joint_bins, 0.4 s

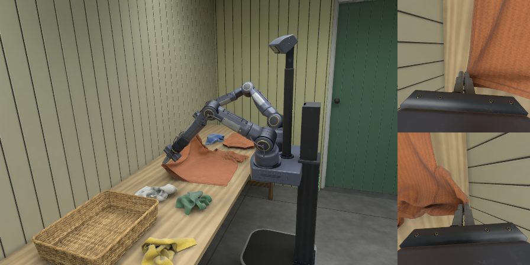R joints 15 46 21 73 -62 29 -58, 726 -259 1033, 67 1 -74, 74 1 67, 4. L joints -1 59 -5 75 -82 11 -20, 727 202 908, 68 0 -74, -74 0 -68, 2. Torso joints 570. Base. Camera -236 1719 1612, 40 -87 -28, -91 -41 -5

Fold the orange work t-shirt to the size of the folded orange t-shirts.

128 127 128 129 128 128 128 3 127 127 127 129 127 127 130 0 128 128 128 128
